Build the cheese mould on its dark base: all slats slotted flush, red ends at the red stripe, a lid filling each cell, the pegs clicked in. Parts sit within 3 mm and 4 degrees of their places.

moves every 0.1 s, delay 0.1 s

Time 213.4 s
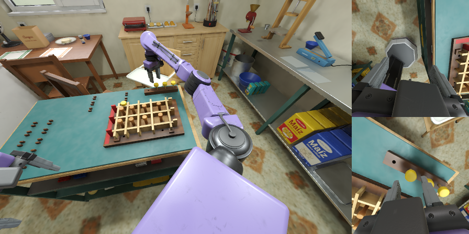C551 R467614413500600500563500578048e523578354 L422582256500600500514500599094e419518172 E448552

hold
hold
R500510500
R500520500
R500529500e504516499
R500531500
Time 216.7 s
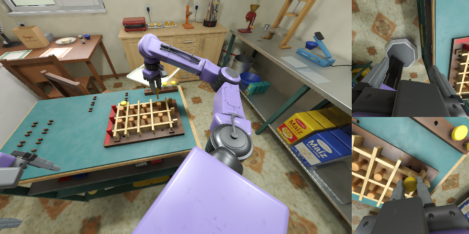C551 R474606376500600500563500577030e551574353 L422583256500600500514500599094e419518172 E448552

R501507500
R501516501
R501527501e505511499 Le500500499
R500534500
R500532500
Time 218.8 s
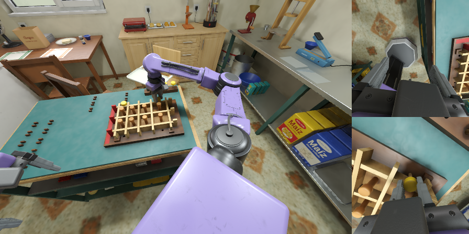C551 R474623377499600501563500577030e554579353 L421583256500600500514500599094e418518173 E448552

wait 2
R500508501
R500505501
R500502501
R500501501499500499512
R500500501
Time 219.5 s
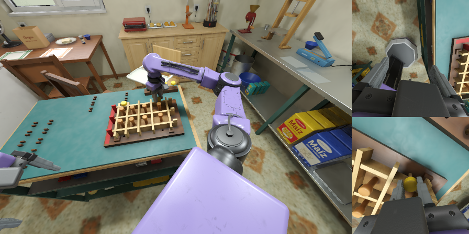C551 R474622376500600501563500577031e554579353 L422583256500600500514500599094e419518173 E448552

hold
hold
hold
hold
hold
R501485501
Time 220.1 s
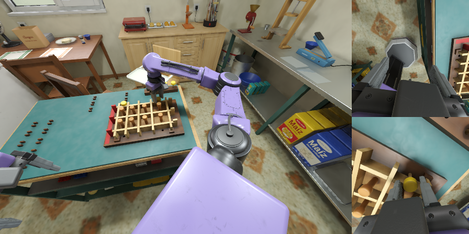C551 R474622376500600500563500577042e554579352 L422583256500600500514500599094e419518172 E448552

R503470505500500500506
R509462517
R515465530e498493501
R523475544e500497500
R527486554e500499500
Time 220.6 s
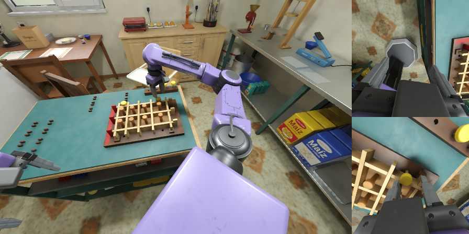C551 R477612382500600500563500577048e553576353 L422583256500600500514500599094e419518173 E448552

R531495559e498501501
R532502561e494503502 Le500500500
R532507561e489504502
R531511559e486504503
R528512554e484503503
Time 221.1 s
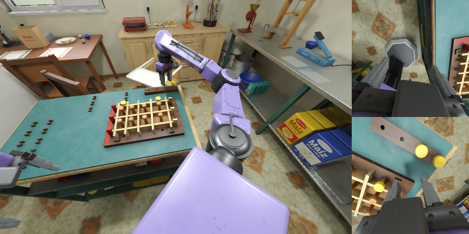C551 R487610402500600499563500577048e551576353 L422582256500600500514500599094e419518172 E448552

R524512546e483502503
R516509531e487502502
hold
hold
hold
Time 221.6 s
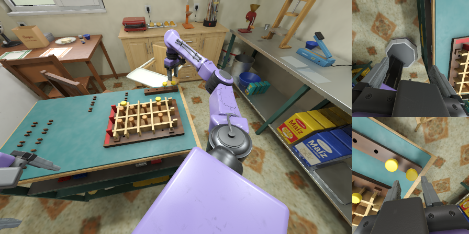C551 R495614418500600499563500577048e545578354 L422583256500600500514500599094e419518172 E448552

hold
hold
R500510501
R500520501
R500528501
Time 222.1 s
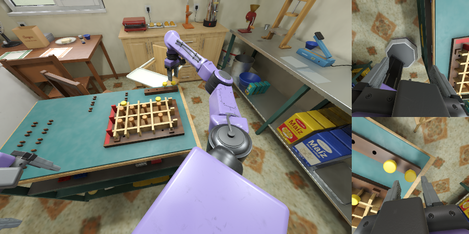C551 R495615419500600500563500578048e545578354 L422583256500600500514500599094e419518172 E448552

R500530500
R500523500
hold
hold
R500501500500501501460
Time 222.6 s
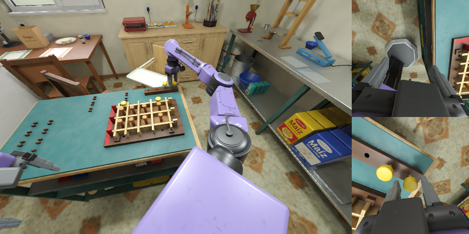C551 R495624419500600500563500577048e547580354 L422583256500600500514500599094e419518172 E448552

R501500500500501500460
R501500500500500500467
R500501500500500500500
hold
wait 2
R500482500
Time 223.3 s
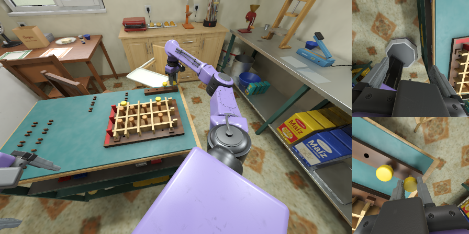C551 R495624419500600500564500577030e547580354 L422583256500600500514500599094e419518172 E448552

R500464498e496492501
R499448490e501488500
R497445478
R494451462
R492460447
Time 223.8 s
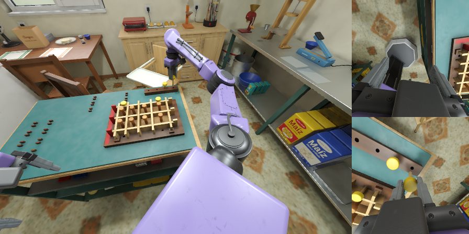C551 R494608414500600501564500577030e549576354 L422583256500600500514500599094e419518172 E448552

R491469436
R491476429
R490482426
R490486425
R489490424
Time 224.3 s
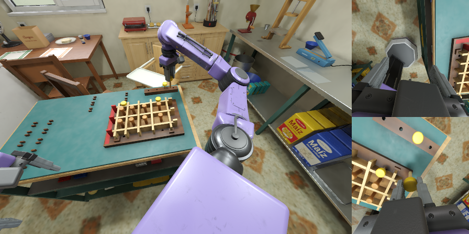C551 R491598389500600502564499577030e560573350 L422583256500600500514500599094e419518172 E448552

R489493423
R489496423
R489498423
R490501423e502501500
R489504423
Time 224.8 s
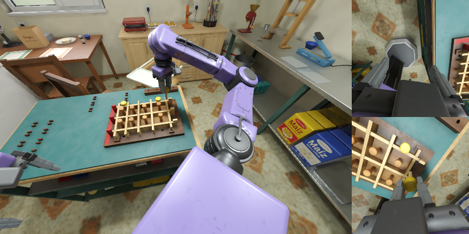C551 R487596360500600501564499577030e565572348 L422583256500600500514500599094e419518172 E448552

R489510424
R490516428
R492524439
R494528453
R496524471
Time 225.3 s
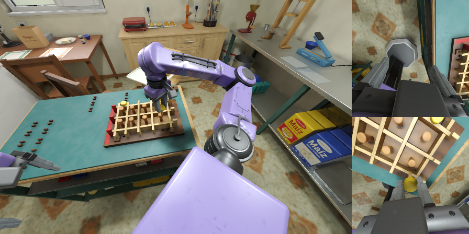C551 R484601336500600501564499577030e563572349 L422583256500600500514500599094e419518172 E448552

hold
R499506494
hold
hold
hold
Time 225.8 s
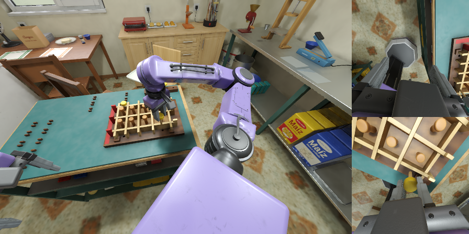C551 R483606330500600500564500577030e562572349 L422583256500600500514500599094e419518172 E448552

R500507500
R500515500
R500527500
R500534500
R500532500
R501526499
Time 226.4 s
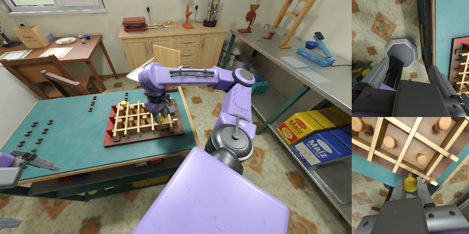C551 R483614331500600500564500577030e564574349 L422583256500600500514500599094e419518172 E448552

R500517500
R500512500
R500507500
R500504500
hold
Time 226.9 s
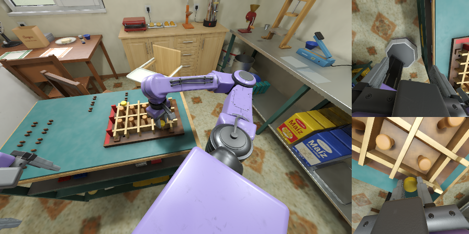C551 R483620331500600500564500577030e565575349 L422583256500600500514500599094e419518172 E448552

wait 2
R500505500
R500509500
R500512500
R500513500
R500514500
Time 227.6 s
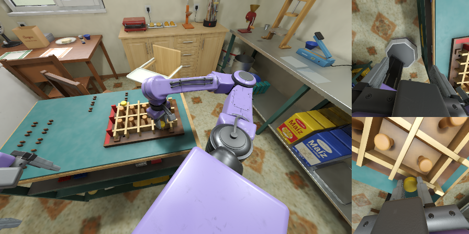C551 R483621331500600500564500577030e565575349 L422583256500600500514500599094e419518173 E448552

R500514500
hold
hold
hold
hold
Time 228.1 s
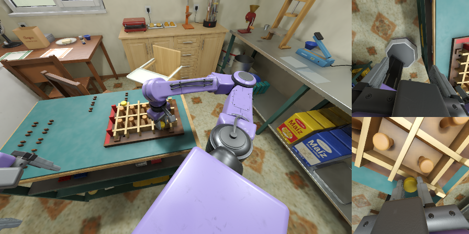C551 R483623331500600501564500577030e565576349 L421583256500600500514500599094e419518173 E448552

hold
R500507500
R500504500
R500502500
R500501500499500500512
R500500500
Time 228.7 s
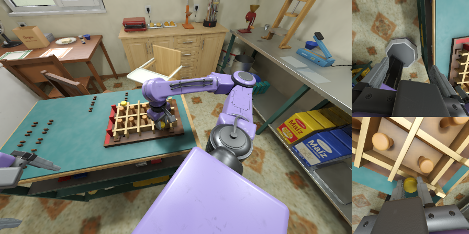C551 R483623331500600501564499577030e565575349 L422583256500600500514500599094e419518172 E448552

hold
hold
hold
hold
R500485504
R500471509500500500506
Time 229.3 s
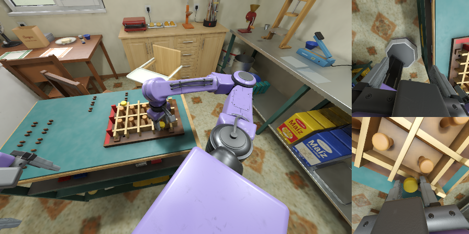C551 R483623330500600500564500577042e565575348 L422583256500600500514500599094e419518172 E448552

R499464524
R499467540
R499476556
R499484566
R500491571e496503503
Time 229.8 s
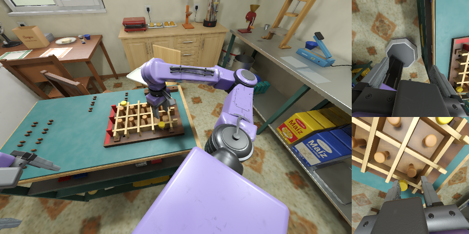C551 R483611346500600500564500577048e565574348 L422583256500600500514500599094e419518172 E448552

R500495572e492504505
R500498573e489505506
R499501573
R499503574
R499505574
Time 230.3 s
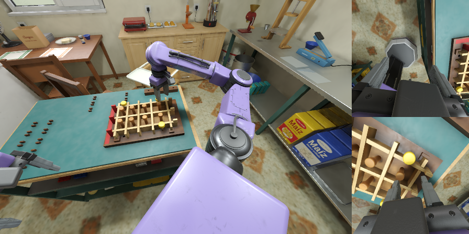C551 R482610373500600499564501577048e560575350 L422583256500600500514500599094e419518172 E448552

R499506574
R500507573
R499507573e463505510
R499508571e458505509
R499508565e455505507 Le501501500
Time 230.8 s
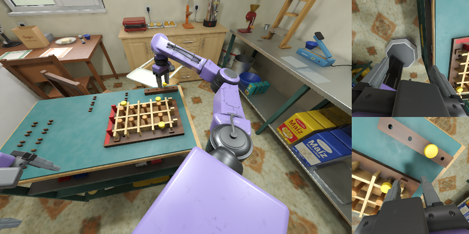C551 R481611399500600499564501577048e551575353 L422582256500600500514500599094e419518172 E448552

R500508555
R500506537
hold
hold
hold
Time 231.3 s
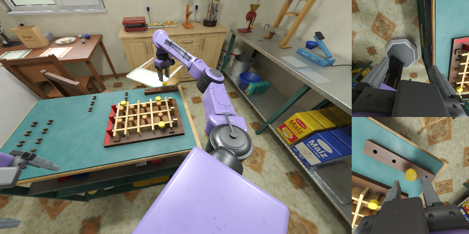C551 R481613416500600499564500577048e536576355 L422582256500600500514500599094e419517172 E448552

hold
hold
R500511501
R500521501
R500529500
R500530500
